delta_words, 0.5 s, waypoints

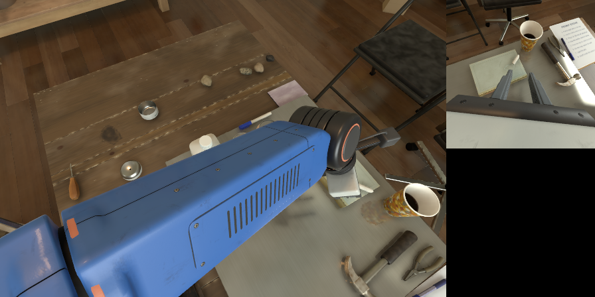R 315 513 156, 59 80 -3, -6 0 -100, 43. Camera 652, 0 90 44, 100 0 0

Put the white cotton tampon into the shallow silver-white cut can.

R right 91 down 52 away 12 cw 15 tipleft 4
